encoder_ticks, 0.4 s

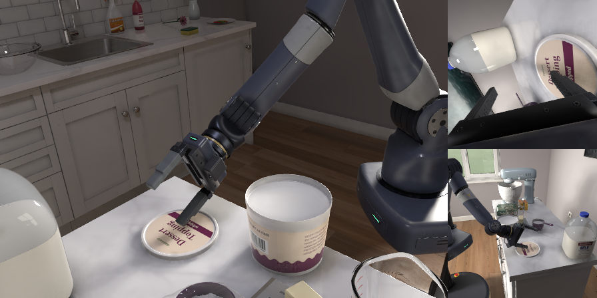R joints -8 38 98 -69 -36 136, 612 197 79, 63 64 -44, -31 -31 -90, 110. Torso joints 479. Camera 526 815 487, -2 -89 -45, -100 5 -5
1962,2481,3161,1259,1639,3600,110,479

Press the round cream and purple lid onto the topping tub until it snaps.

1961,2496,3163,1280,1634,3574,110,479
